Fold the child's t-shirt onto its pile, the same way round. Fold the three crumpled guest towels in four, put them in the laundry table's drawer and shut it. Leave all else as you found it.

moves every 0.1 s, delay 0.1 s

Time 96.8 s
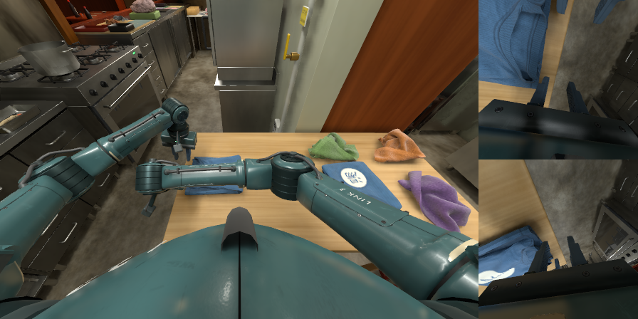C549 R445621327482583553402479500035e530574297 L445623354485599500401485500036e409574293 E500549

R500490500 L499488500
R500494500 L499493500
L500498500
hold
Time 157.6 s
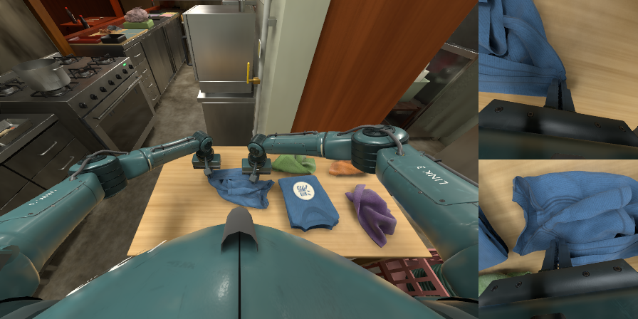C549 R519651345500600500400500500004e574563306 L468656355500600500400500500003e425578298 E500549

R498487502e499491503 L499489499
R498487501e499492503 L500488498
R498487501 L500489498
R499489502 L500490499499500500500
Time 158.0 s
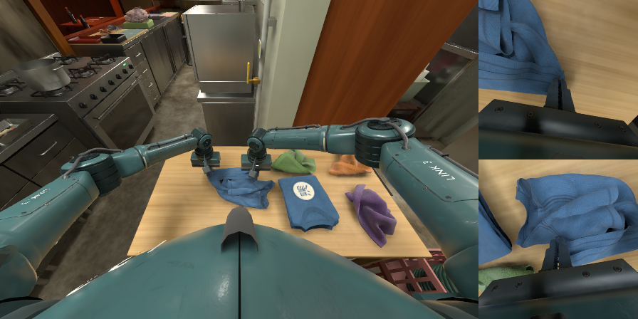C549 R518645346500600500400500500004e575559307 L468651354500600500400500500003e422576298 E500549

R499491501 L500492499
R499495501 L500495500
hold
hold
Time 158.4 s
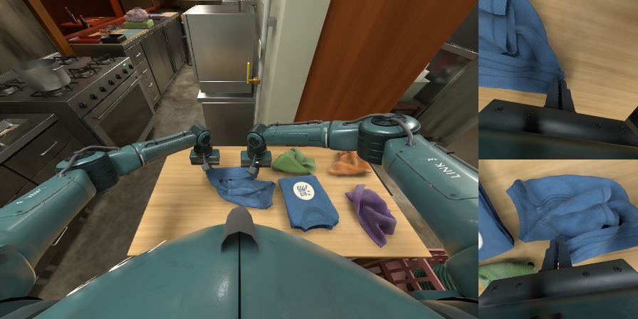C549 R518642347500600500400500500004e575558308 L468649354500600499400500500003e421575299 E500549

hold
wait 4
R496496501500498500500 L498496496500503500500
R493490503500496500500 L495491491500505500500
R491487504500495501500 L493488489500506500500
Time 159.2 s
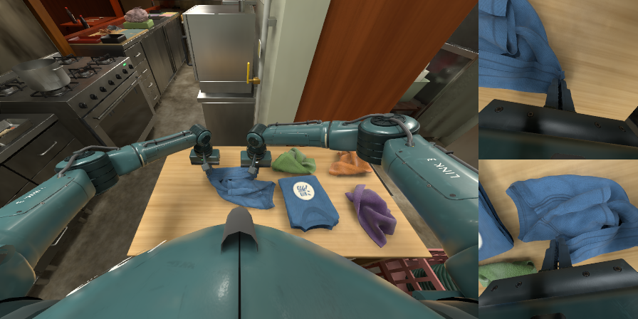C549 R516641347500600500400500498004e574557308 L468648353500600500400500503003e418575298 E500549

R490486504500495502500 L493487489500507500500
R489485505501494502500 L493487488500508500500
R488484506501493502500 L492486486500509500500
R487484505500492502500 L492485485499510500500
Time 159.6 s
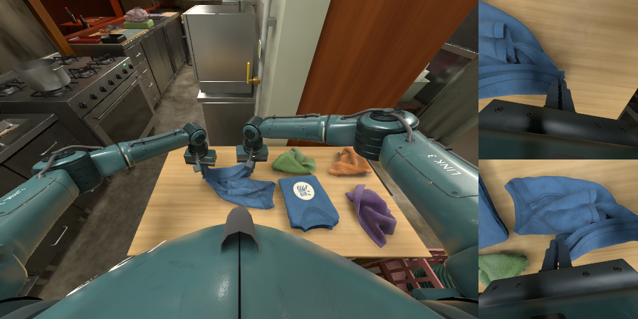C549 R512635349497600501401497489004e572555309 L464642347500600500401500514003e411572295 E500549

R486484505500492502500 L492485485499510500500
R486486506500492502500 L493487485500511500500
R485488505500491502500 L494488483500511500500
R484490504501491502500 L495490483500511500500
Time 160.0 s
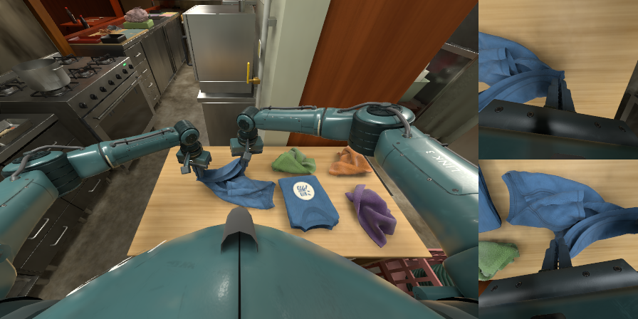C549 R506628351494600500403494477004e567553310 L461636341500600500404500530003e404569292 E500549

R484493505501491502500 L496492483500512500500
R483497505502491502500e485497501 L497495482499512500500e489493495
R482499504503491501500 L498497482499512500500
R482500504504492501500 L499497483500512500500
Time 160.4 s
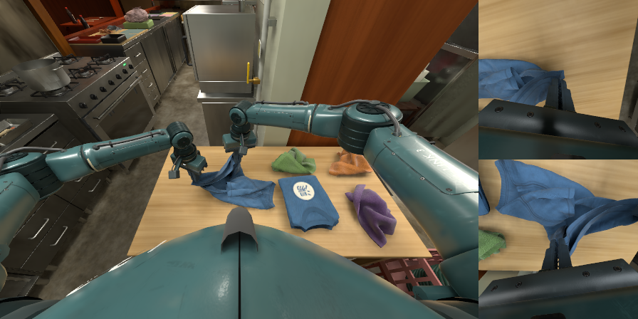C549 R498626353492600501407493464004e561552310 L460633333500600500411500546003e399567289 E500549

R483501503505492501500 L499498483500512500500
R483501503505491502500 L499498483500512500500
R483501503504491501500 L499498483500512500500
R482501503504492501500 L499498483499512500500
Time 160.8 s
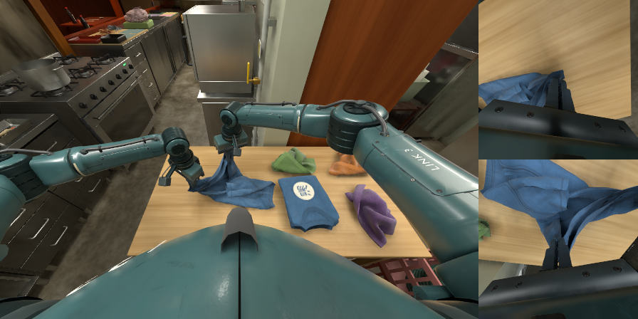C549 R491626355489599507413494451004e556553310 L459631325500600500421500562003e395566287 E500549

R482501503505493501500 L498498484499512500500
R483501503505493501500 L499499485500511500500
R485502502504492501500 L500499485500510500500
R485502502503493501500 L500499486500510500500
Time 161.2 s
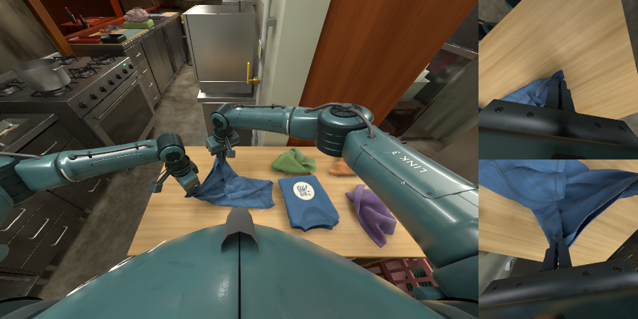C549 R483626356487598512419497442004e550554309 L459631318500600500433500574003e392565284 E500549

R486502502503494501500 L499500487500509500500
R486502501504494501500 L499500489500508500500
R487503501504494501500 L500499490500508500500
R489503500503495501500 L500499490499507500500
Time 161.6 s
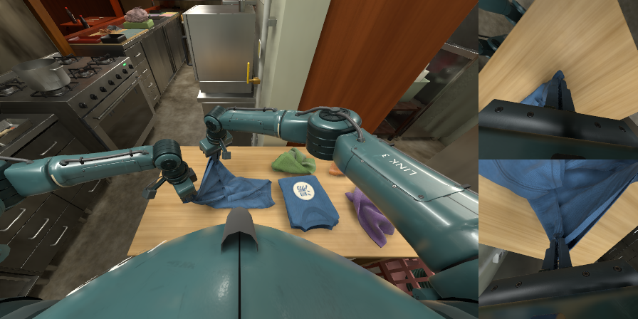C549 R477627356485598516425499434004e546556308 L459631313500600500444500583003e391565283 E500549

R491502501502496500500 L500500492499506500500
L500501495500504500500
hold
hold
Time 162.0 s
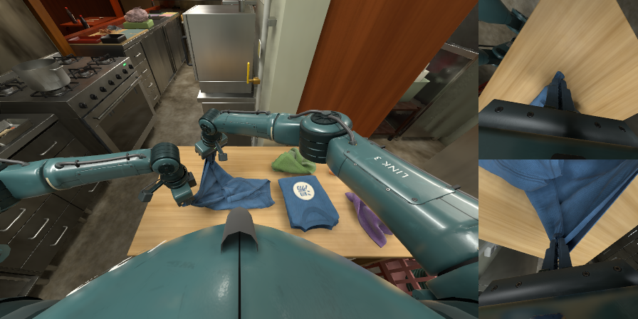C549 R474628356484597517428500430004e544556308 L459631310500600500450500587003e390565282 E500549

R500500500
B500501500
B500504500
B500510500
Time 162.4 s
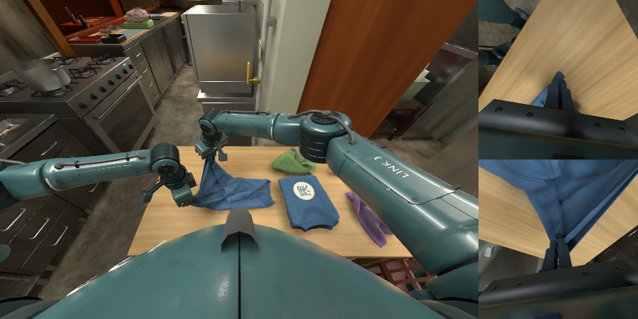C549 R473628356484597517428500431004e543556308 L459631310500600500450500586003e390565282 E500549

B500517500
L499500500 B500524500
B501528501
B501531501
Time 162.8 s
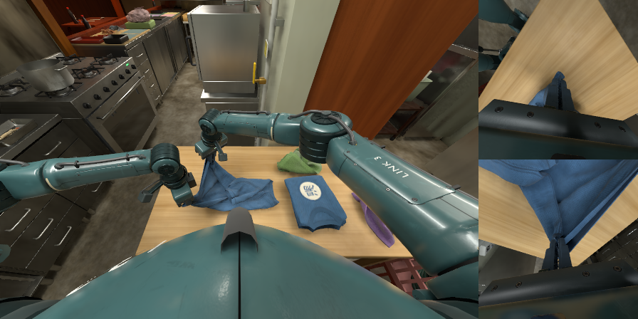C549 R473628356484597517428500431004e544556308 L459630310500600500450500586003e390565282 E500549

B500532500
B500532500
B501530500
B501526500
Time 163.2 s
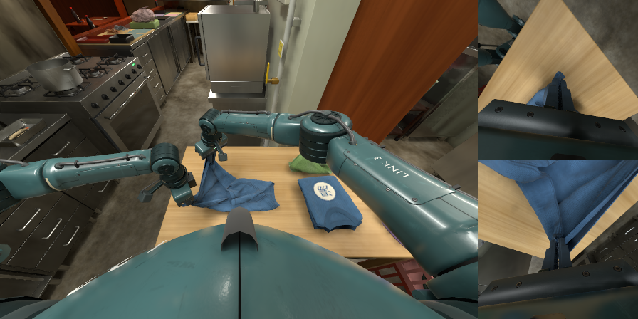C549 R474628356484597517428500431004e544557308 L459630310500600500450500586003e390565282 E500549

B500521500
B500515501
B500509500
hold
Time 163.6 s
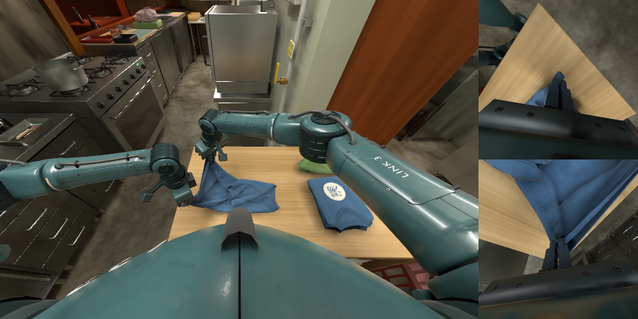C549 R474628356484597517428500431004e544556308 L459631310500600500450500586003e390565282 E500549

hold
hold
hold
hold
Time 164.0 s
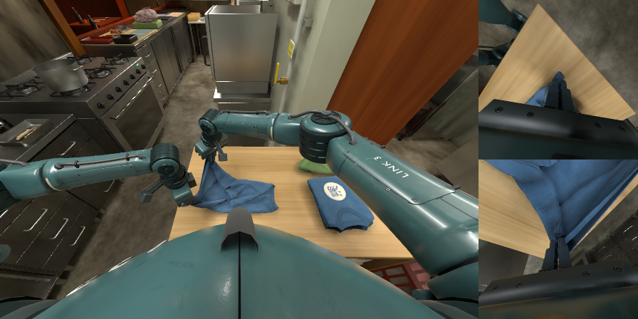C549 R473628356484597517428500431004e544556308 L459631310500600500450500586003e390565282 E500549

hold
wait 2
R500499500 L500499500
Re502502501 Le499503500
Re503505502 Le499507501
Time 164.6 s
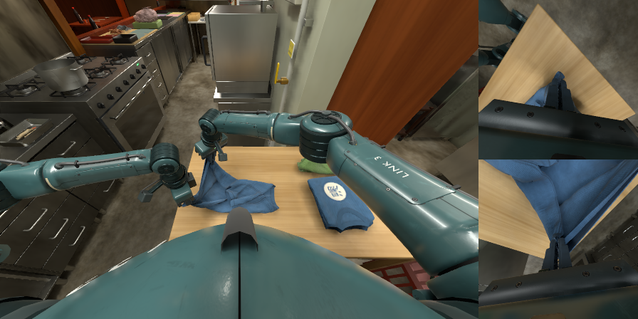C549 R474627356484597517428500431004e544556308 L459630310500600500450500586003e390565282 E500549

Re503506502 Le498508501
Re503506502 Le498508501
Re503507502 Le499509501
Re503507502 Le499510501
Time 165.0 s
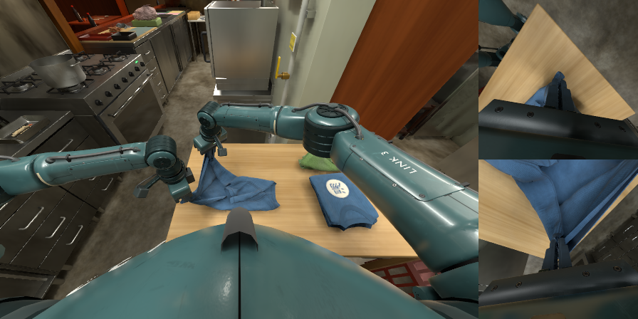C549 R474621356484597517428500431004e545552309 L459623310500600500450500586003e389562282 E500549

Re502507502 Le499510502
Re502509502 Le499511502
Re502509501 Le499512502
Re502509501 Le499512502
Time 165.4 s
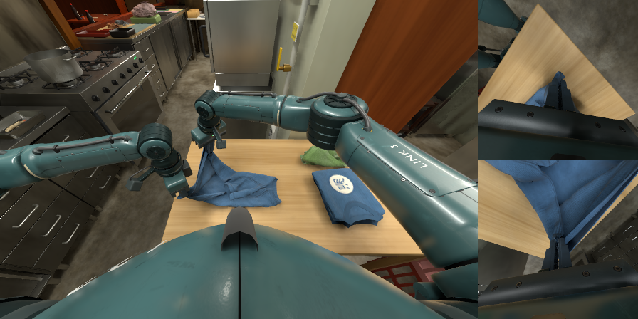C549 R473612356484597517428500431004e547548309 L459614310500600500450500586003e389558283 E500549

R500500501e502510501 L500500500e500512502
Re501509501 Le500512502
R500500500e501508500 Le500510502
Re501507500 Le500508501
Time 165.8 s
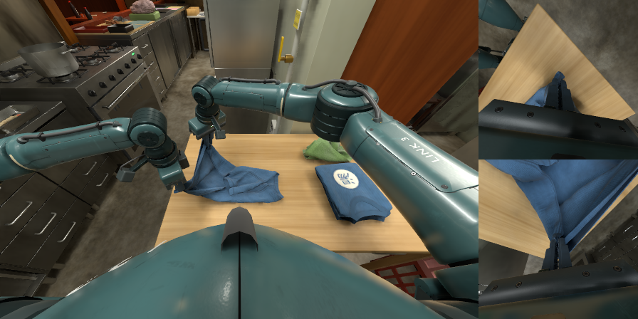C549 R473603356484597517428500431004e547543310 L459606310500600500450500586003e388555284 E500549

Re500505500 L500501500e500505501
R500501500 Le500504501
hold
hold
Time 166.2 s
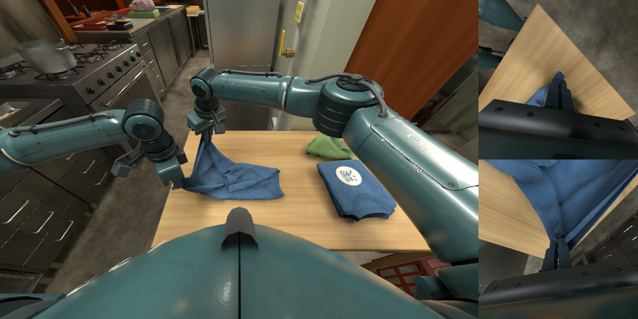C549 R474600356484597517428500431004e548542310 L459603310500600500450500586003e388554284 E500549

hold
hold
R497502500501499500500 L498502499500502500500
R494503500502497501500 L496503498500503500500
R493504499502497501500 L495504497500503500500
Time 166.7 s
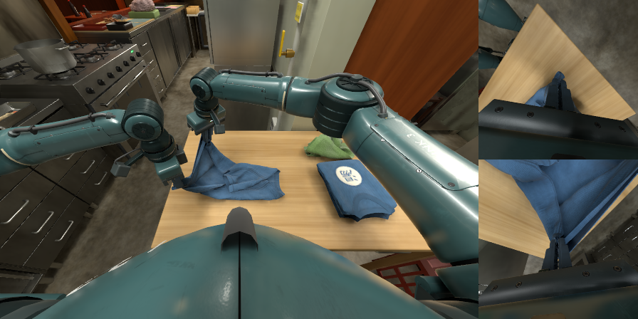C549 R473601356483597518429501430004e547542310 L458603310500600500451500587003e388554283 E500549

R493504499502497501500 L494505497500504500500
R491505499503496502500 L494506496500505500500
R490505499503495502500 L494506496500505500500
R490506499503495502500 L493506496500505500500
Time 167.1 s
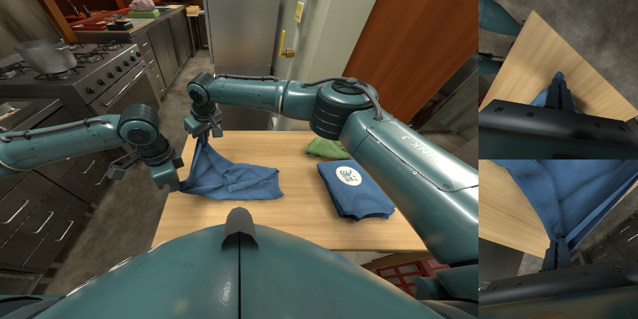C549 R469603356480596520433502426004e546544309 L456606308500600500456500590003e386554280 E500549

R490506499503495502500 L492506496500505500500
R489507498503495502500 L492507496499505501500
R488507498504495502500 L493508496499506501500
R488508498504495502500 L493508496500506500500
